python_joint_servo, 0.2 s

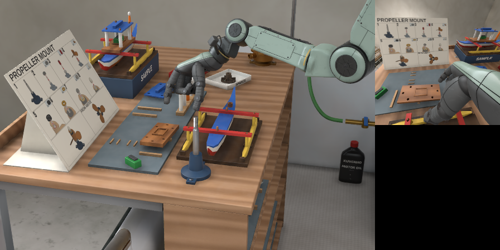R joints 11 15 84 26 -64 11, 690 10 107, 5 52 -85, 96 -25 -9, 63, tips 20 1 149, 20 112 150, 8 53 90, -13 48 80. Torso joints 775. Base. Camera -31 1499 804, 39 -82 -42, -91 -42 -1
arm.servo_j([0.199, 0.260, 1.468, 0.446, -1.120, 0.192])
arm.gripper.move(0.063)
arm.move_thumb(0.020, 0.001, 0.149)
arm.move_index(0.020, 0.112, 0.150)
arm.move_middle(0.008, 0.053, 0.090)
arm.move_ring(-0.013, 0.048, 0.080)
torso.move(0.775)
base.move(0.000, 0.000, 0.000)

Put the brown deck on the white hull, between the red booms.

arm.servo_j([0.224, 0.344, 1.282, 0.626, -1.100, -0.038])
arm.gripper.move(0.062)
arm.move_thumb(0.020, 0.000, 0.149)
arm.move_middle(0.007, 0.053, 0.090)
